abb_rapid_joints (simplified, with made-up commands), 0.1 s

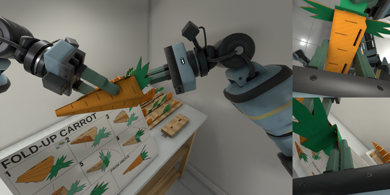R joints 90 21 -38 99 -82 69 -54, 507 24 1173, 1 93 -36, 87 17 47, 1. L joints 104 49 -53 111 -58 69 39, 441 94 1173, -5 -84 -54, -38 -49 79, 44. Torso joints 426. Base. Camera 191 3 1350, 81 3 -59, 4 -100 0
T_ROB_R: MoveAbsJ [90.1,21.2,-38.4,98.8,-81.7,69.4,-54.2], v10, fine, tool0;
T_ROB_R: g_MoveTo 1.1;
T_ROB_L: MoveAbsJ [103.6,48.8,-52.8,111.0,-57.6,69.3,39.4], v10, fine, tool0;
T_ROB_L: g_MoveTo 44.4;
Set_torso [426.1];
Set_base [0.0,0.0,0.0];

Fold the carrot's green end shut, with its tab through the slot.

T_ROB_R: MoveAbsJ [94.0,18.4,-39.2,91.3,-76.9,76.5,-64.5], v300, fine, tool0;
T_ROB_R: g_MoveTo 0.1;
T_ROB_L: MoveAbsJ [103.5,48.7,-52.8,110.7,-57.3,69.4,39.4], v20, fine, tool0;
T_ROB_L: g_MoveTo 35.4;
Set_base [0.1,0.0,0.0];
